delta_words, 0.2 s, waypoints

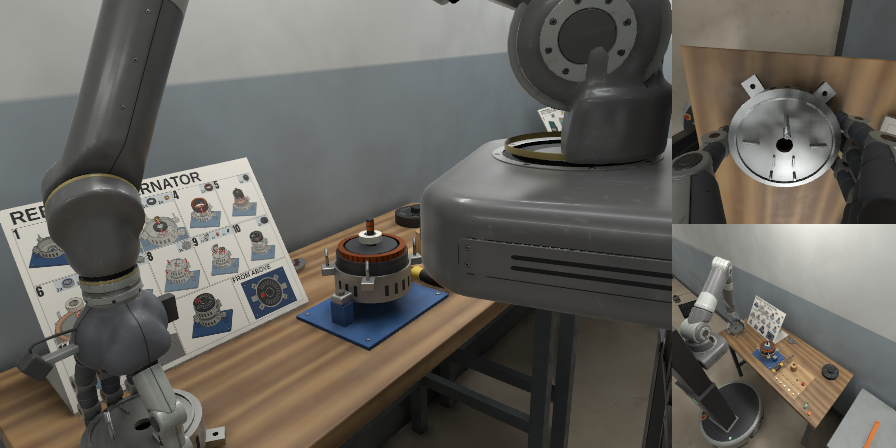R -254 404 495, 0 100 0, -73 0 68, 132, tips 0 -78 177, 30 71 179, 0 77 178, -30 71 179. Base. Camera 433, -2 31 95, 100 7 0

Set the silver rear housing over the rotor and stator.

R away 1 tipaway 0 close 16t500525503i500488501m500481502r500488501
